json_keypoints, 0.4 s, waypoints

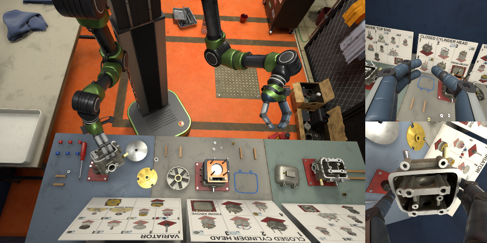R 392 -389 229, 71 -8 -70, 69 27 67, 111, tips 0 -65 145, 12 64 147, -12 63 148. L 657 222 387, 85 -33 -41, -37 -93 -1, 18, tips 0 18 146, 12 -17 147, -12 -17 146. Base. Camera 740 -253 1080, -34 23 -91, 48 88 4
{"right": {"points": [306.2, -379.5, 312.1, 346.5, -407.3, 184.4, 437.0, -371.6, 272.8], "thumb": [0.0, -65.1, 145.5], "index": [11.5, 63.8, 147.0], "middle": [-11.5, 62.9, 147.6]}, "left": {"points": [554.8, 262.0, 436.0, 649.5, 204.3, 386.4, 663.6, 239.8, 386.7], "thumb": [0.0, 18.4, 145.7], "index": [11.5, -16.8, 146.8], "middle": [-11.5, -16.8, 146.4]}, "base": [0.0, 0.0, 0.000]}

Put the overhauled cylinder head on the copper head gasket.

{"right": {"points": [345.8, -297.2, 285.7, 392.3, -314.9, 162.0, 467.8, -335.7, 248.1], "thumb": [0.0, -29.8, 147.6], "index": [11.5, 37.1, 149.6], "middle": [-11.5, 36.6, 149.8]}, "left": {"points": [554.6, 262.5, 436.1, 649.3, 204.8, 386.5, 663.3, 240.1, 386.8], "index": [11.5, -16.7, 146.9], "middle": [-11.5, -17.0, 146.3]}, "base": [0.0, 0.2, 0.000]}
